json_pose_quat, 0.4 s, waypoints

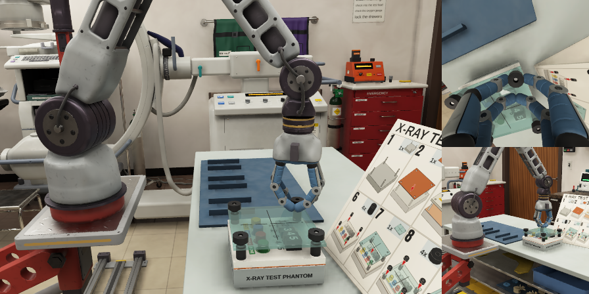R 726 -111 102, 0 0 -100, 93 -38 0, 20, tips 18 -17 147, 18 19 147, -18 7 143, -18 -5 143. Base. Camera 540 -774 405, 5 96 -26, 100 -6 -3
{"arm": {"position": [0.726, -0.111, 0.102], "rotation": [0.000, 0.830, 0.558, -0.002], "gripper": 0.020, "thumb": [0.018, -0.017, 0.147], "index": [0.018, 0.019, 0.147], "middle": [-0.018, 0.007, 0.143], "ring": [-0.018, -0.005, 0.143]}, "base": [0.000, 0.000, 0.000]}

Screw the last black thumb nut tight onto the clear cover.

{"arm": {"position": [0.716, -0.096, 0.101], "rotation": [-0.004, 0.996, 0.090, -0.002], "gripper": 0.006, "thumb": [0.018, -0.003, 0.142], "index": [0.018, -0.001, 0.139], "middle": [-0.018, -0.001, 0.139], "ring": [-0.018, 0.002, 0.140]}}
